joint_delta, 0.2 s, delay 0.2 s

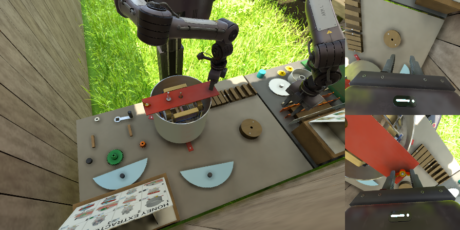R joints 101 -4 -107 101 -70 7 -34, 344 86 284, 0 0 -100, -74 67 0, 39. L joints 108 33 -129 65 -70 26 41, 603 316 324, 0 0 -100, 99 16 0, 39. Torso joints 813. Base. Camera 841 -281 945, -50 15 -85, 31 95 -1

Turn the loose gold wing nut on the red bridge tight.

R501501501502499500501513 L501501500502500499501500 B500500500
